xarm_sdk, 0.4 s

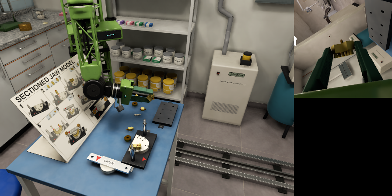R 894 164 994, 26 93 -25, -30 -17 -94, 44. Base. Camera 1601 -105 1513, -77 28 -57, 34 94 -1
arm.set_servo_cartesian([893.6, 164.4, 994.2, -104.7, 13.5, -19.1])
arm.set_gripper_position(362)
base.move(0.0, 0.0, 0.0)

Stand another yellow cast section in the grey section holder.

arm.set_servo_cartesian([898.9, 170.5, 989.2, -107.6, 26.9, -31.8])
arm.set_gripper_position(286)
